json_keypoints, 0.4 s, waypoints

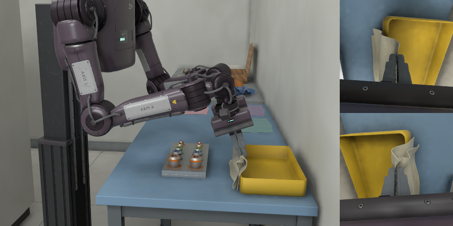R 536 -124 103, 33 6 -94, -93 -16 -34, 2. L 504 55 104, 33 6 -94, 93 15 34, 2. Base. Camera 647 -1280 493, -27 94 -23, 96 27 0
{"right": {"points": [495.6, -131.1, 216.1, 546.1, -122.2, 107.0, 525.3, -125.8, 99.4]}, "left": {"points": [464.4, 47.9, 217.3, 514.6, 56.9, 108.1, 494.1, 53.5, 100.6]}, "base": [0.0, 0.0, 0.000]}

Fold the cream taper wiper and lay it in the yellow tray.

{"right": {"points": [532.2, -124.5, 193.5, 583.8, -115.4, 84.9, 561.5, -119.2, 76.7]}, "left": {"points": [501.2, 54.3, 194.4, 550.9, 63.1, 85.1, 532.4, 60.0, 78.3]}, "base": [0.0, 0.2, 0.000]}
